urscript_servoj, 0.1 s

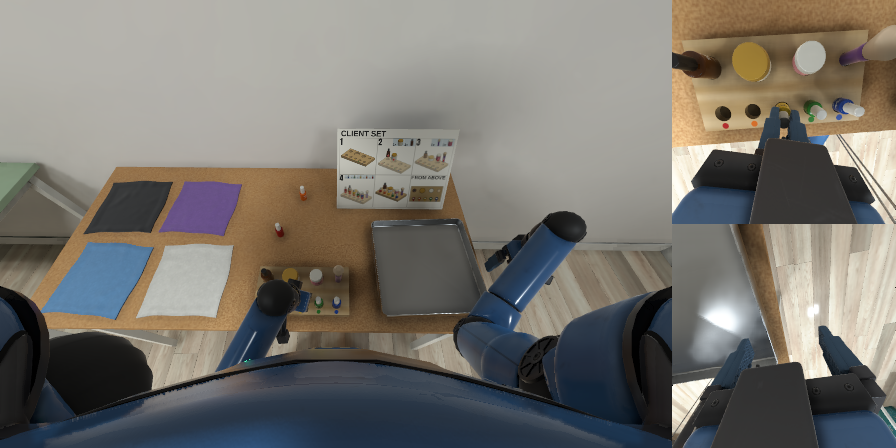R joints 43 15 100 0 -115 -43, 394 -512 117, 0 0 -100, 0 -100 0, 94. L joints -29 -25 134 -4 -93 13, 307 108 89, 27 -7 -96, -26 -97 0, 15. Torso joints 715. Base. Head 0 58. Camera 99 0 827, 53 0 -85, 0 -100 0
servoj([0.7561, 0.2601, 1.7508, -0.0002, -2.0112, -0.7560]) # right
rq_move(0) # right
servoj([-0.5045, -0.4433, 2.3449, -0.0697, -1.6281, 0.2325]) # left
rq_move(215) # left
set_torso([0.715])
set_base([0.000, 0.000, 0.0000])
set_head([0.0002, 1.0113])

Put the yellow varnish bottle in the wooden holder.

servoj([-0.5043, -0.4466, 2.3306, -0.0695, -1.6100, 0.2338]) # left
rq_move(255) # left
set_base([0.000, 0.000, -0.0001])
set_head([-0.0010, 1.0111])
